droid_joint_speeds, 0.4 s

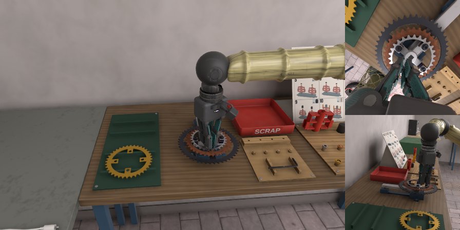R joints 117 31 79 108 113 88 -120, 650 -15 93, 0 -2 -100, 24 -97 1, 8. Torso joints 431. Camera 119 229 558, 81 -20 -55, -25 -97 -2

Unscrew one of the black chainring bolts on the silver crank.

[0.05, 0.01, -0.05, 0.00, 0.04, -0.03, 0.38, 0.79, 0.000]
